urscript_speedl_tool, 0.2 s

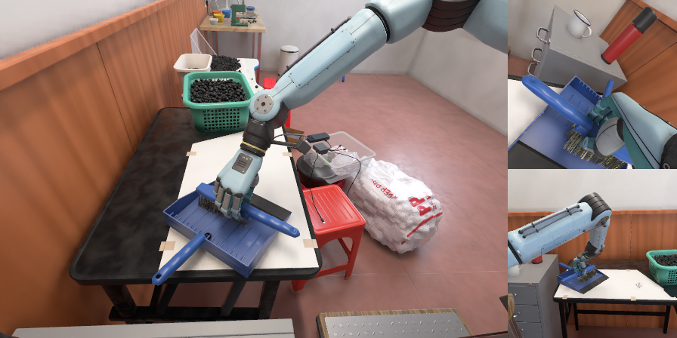R -14 437 377, -6 100 -2, -52 -4 -85, 31, tips 14 21 124, 21 66 126, 5 67 125, -12 67 122, -27 63 109. Camera 497, 3 64 77, 100 -4 0

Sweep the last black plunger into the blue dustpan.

speedl(in_tool([-0.013, -0.038, -0.099, -0.30, -0.02, 0.05]), a=5)
rq_move(213)
set_thumb([0.010, 0.003, 0.001])
set_index([0.000, 0.000, 0.000])
set_middle([0.000, 0.000, 0.000])
set_ring([0.000, 0.000, 0.000])
set_little([0.000, 0.000, 0.000])
